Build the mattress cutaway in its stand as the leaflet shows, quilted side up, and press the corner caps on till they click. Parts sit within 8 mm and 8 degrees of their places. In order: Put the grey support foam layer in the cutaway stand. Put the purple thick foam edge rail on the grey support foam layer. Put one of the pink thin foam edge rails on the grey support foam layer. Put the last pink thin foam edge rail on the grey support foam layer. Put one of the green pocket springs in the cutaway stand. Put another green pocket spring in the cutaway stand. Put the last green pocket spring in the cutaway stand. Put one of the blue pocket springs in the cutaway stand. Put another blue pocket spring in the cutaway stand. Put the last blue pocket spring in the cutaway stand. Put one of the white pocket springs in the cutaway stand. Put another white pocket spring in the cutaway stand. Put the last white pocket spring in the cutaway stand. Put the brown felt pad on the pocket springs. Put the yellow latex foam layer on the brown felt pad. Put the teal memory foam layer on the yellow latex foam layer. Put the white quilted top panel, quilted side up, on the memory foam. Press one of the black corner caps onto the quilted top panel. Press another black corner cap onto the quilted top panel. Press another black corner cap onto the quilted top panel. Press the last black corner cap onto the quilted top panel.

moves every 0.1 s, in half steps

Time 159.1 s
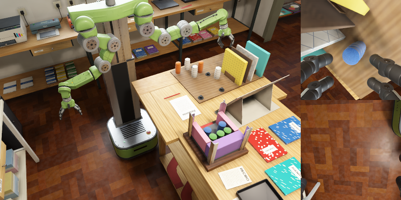C545 R331819537488599492591514539126t518426647i518574647m482574647r482426647e401741582 L641757651527595486413530538049t518532647i518468647m482468647r482532647e551709637

L521562498502492492500
L511538495
L504516495501498494500
L499506498
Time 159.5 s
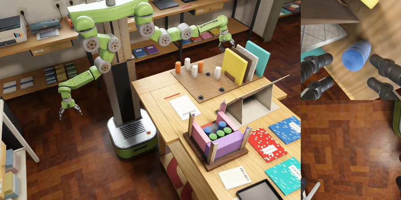C545 R331819536488599492591514539126t518426647i518574647m482574647r482426647e401741582 L645768652532594487412534534049t518532647i518468647m482468647r482532647e552714636

hold
hold
L500506500
L503516498
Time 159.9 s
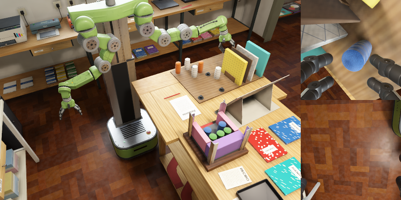C545 R331819536488599492591514539126t518426647i518574647m482574647r482426647e401741582 L645769652532594488413535534049t518532647i518468647m482468647r482532647e552715636

L508530497
L511540498500500500500
L508542497
L502534499
